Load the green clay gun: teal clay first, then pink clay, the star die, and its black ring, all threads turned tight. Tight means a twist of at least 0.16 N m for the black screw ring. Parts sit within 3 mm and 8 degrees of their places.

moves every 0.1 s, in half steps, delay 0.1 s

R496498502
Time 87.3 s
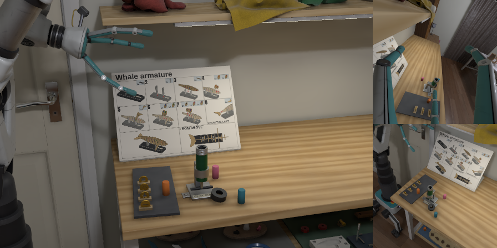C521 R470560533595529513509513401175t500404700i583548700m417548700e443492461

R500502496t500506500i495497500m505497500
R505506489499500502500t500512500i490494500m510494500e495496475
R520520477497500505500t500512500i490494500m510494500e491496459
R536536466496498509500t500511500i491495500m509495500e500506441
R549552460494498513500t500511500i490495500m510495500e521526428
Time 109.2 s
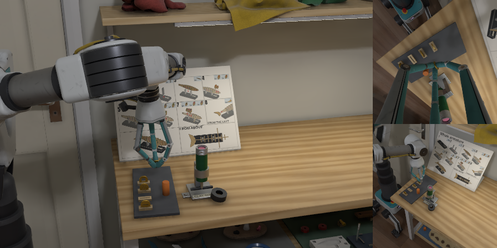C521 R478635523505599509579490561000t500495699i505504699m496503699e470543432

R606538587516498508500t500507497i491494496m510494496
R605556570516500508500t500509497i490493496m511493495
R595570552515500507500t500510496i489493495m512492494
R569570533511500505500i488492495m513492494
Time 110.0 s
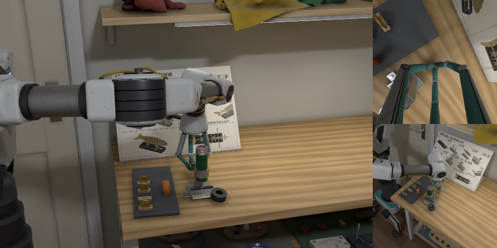C521 R504649545496597523579489560000t500495699i505504699m497503699e477561446

Rm509494496
hold
hold
hold
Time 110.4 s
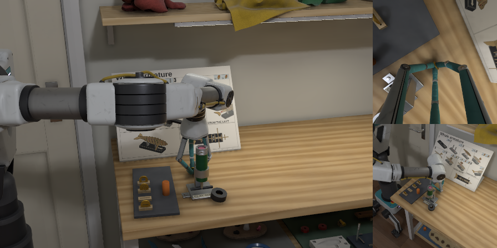C521 R504652545497597524579488560000t500495699i505504699m497503699e477562446

R499498502t500504498i494496497m506496496
R499498502497500501500t500495500i503501499m496501499
R499498502493500500500t500484500i513506500m486508500
R498498503488500500500t500482501i516508501m483510501
R498496503485500497500i513507501
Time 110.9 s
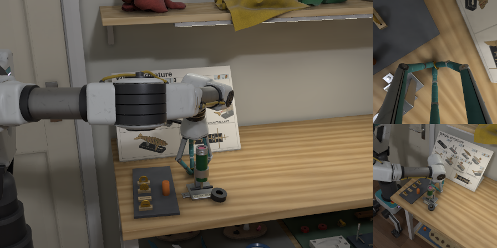C521 R505652545497597523579489560009t500488699i509506698m492505698e478562446

R498496503483500496500
R499496502482500498500
R499496502482500498500
R500496500482500498500
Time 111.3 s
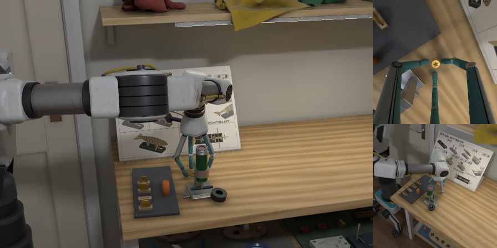C521 R505652545498599515579493561037t500476700i522513699m479512700e478560452

R499496502482500498500e502482542
R497498501482500498500
R498498503483500496500
hold
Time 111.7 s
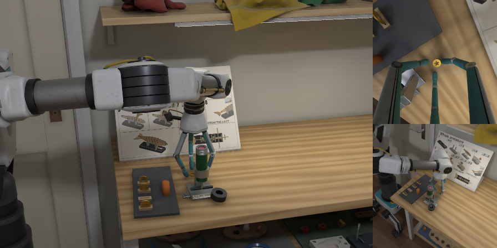C521 R505652544498600506579498561037t500476700i522513699m479512700e479557458

R498496503492500497500
hold
R497498501
hold
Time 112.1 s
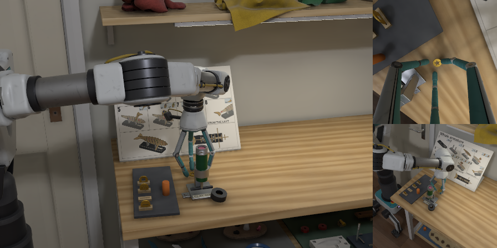C521 R505652544500600500579500561037t500476700i522513699m479512700e479555461

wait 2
R497500505t500502500i498499500m502498500
R496500509t500503499i496498499m504498499
R496502514t500508498i491495497m510495497
R496504514t500501500i499500500m501500500
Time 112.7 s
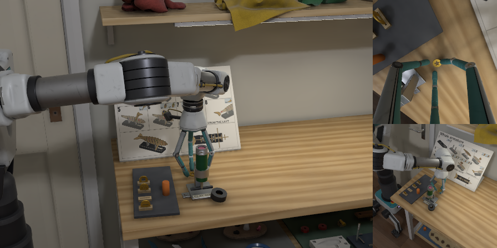C521 R505652544500600500579500561031t500478699i519511699m482511699e479555462

R496508509t500504499i496497499m505497499
R497510505t500497501i503502502m496502502
R498508503
hold
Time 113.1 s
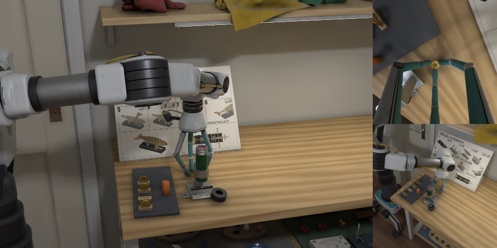C521 R505653546500600500579500561025t500480699i517510699m485509699e479556463

Rm496502501
Rt500499501i503502501
Rm495503501
Rt500498500i504502501
Rt500502500i499499501m501500501
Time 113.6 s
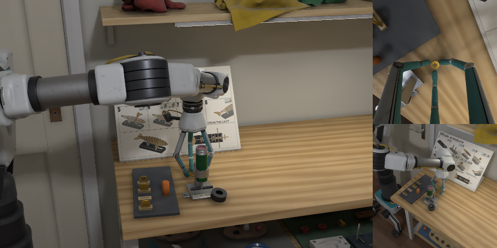C521 R505653546500600500579500561029t500479699i518511699m482511699e479556464

Rt500505500i497498500m503498500
R497502501t500504500i496498500
R497502501t500505500i496498500m504498500
Rt500505500i496498500m504498500
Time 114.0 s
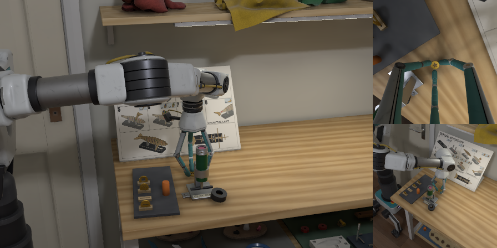C521 R505653546500600500579500561024t500483699i516509699m483509699e479556464

Ri496498500m504498500
Rt500499500i500499500m504498500
R497500501t500504499i495497499m504498499
Rt500508497i491495497m508496497
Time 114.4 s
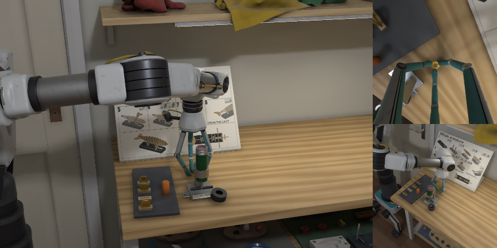C521 R505653546500600500579500561019t500485700i515509700m486508700e479556464

R497494501
R498486499t500506498i492495497m508496497
R499454494t500507498i491494497m509495497
R500416488t500508498i489493496m511494496
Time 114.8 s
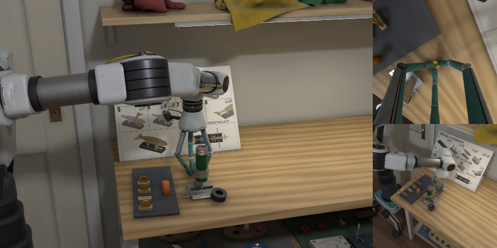C521 R505653546500600500579500561013t500489698i512507699m488507699e479556464

R502384478t500509497i488493495m512493495
R505368467t500510497i486492495m514492495e487434458
R506366454t500511496i485491494m515491494e483436449
R509366442i484491494m516491494e479434444
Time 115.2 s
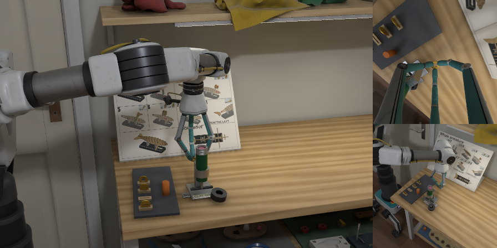C521 R505636542500600500579500561013t500490698i512507699m488507699e477549459

R511374428
R515386414
R516414401
R518442395
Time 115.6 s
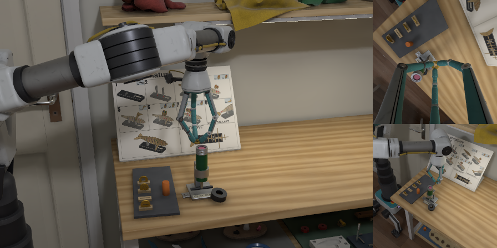C521 R508617531500600500579500561013t500490698i512507699m488507699e474539450

R514478412
R510502437
R505512467
hold
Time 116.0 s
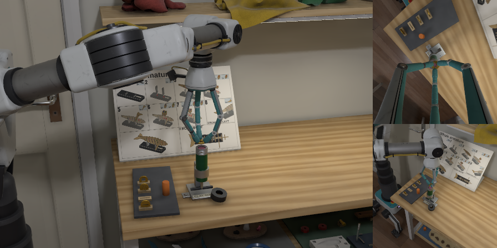C521 R510614517500600501579500561013t500490698i512507699m488507699e471538438

hold
hold
hold
R498502503
R498504503
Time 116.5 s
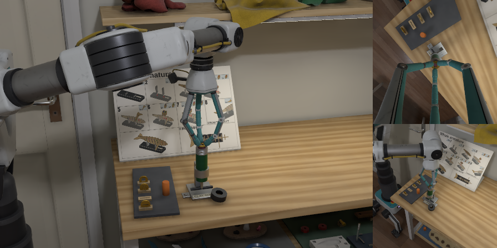C521 R510615516500600500579500561013t500490698i512507699m488507699e471538436

R496506502
R496506500
R497504498
R498502499
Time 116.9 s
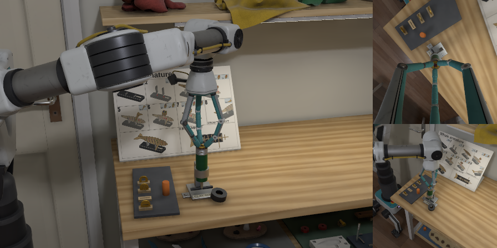C521 R510616516500600500579500561013t500490698i512507699m488507699e471539436

R500500500
R501500503
R500500504
R497500505
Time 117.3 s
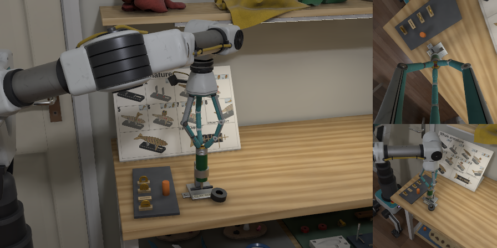C521 R510616516500600500579500561013t500490698i512507699m488507699e471539436

hold
R496500502e498496499
hold
R497500501
hold
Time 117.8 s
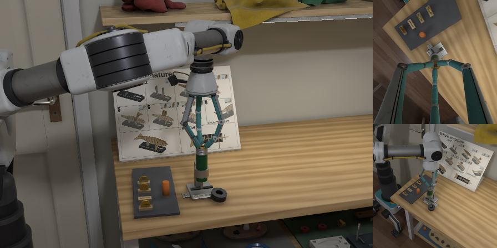C521 R510616516500600500579500561013t500490698i512507699m488507699e471539436

hold
Ri484491493
Rt500502498i493496496m507496496
Rt500486501i508505500m492505500
Rt500475502i519511501m481511501
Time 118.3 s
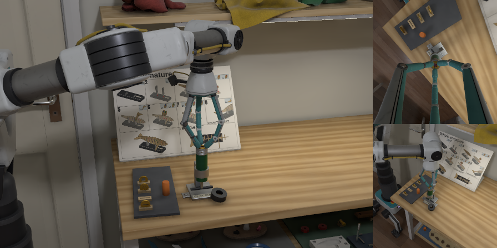C521 R510616516500600500579500561013t500490698i512507699m488507699e471538436

Rt500476502i521513502m479512502
hold
Ri504503500m496502500
hold
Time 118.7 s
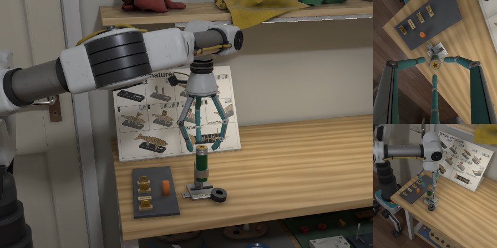C521 R510617516500600500579500561061t500463700i532519700m468518700e471538436

Ri500499500
R497496501
R497494501
R497490501
R500482500500502500500
R514470493502506504500
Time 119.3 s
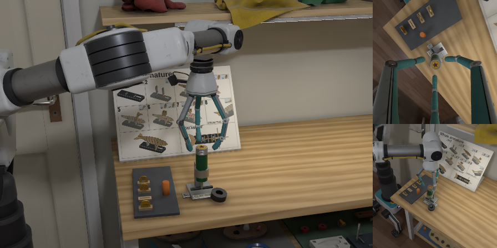C521 R510616516500600500579500561062t500463700i533518700m468518700e471538436

R532464483505514508500
R552496471507522512500
R563540465507526514500
R561586465508530517500
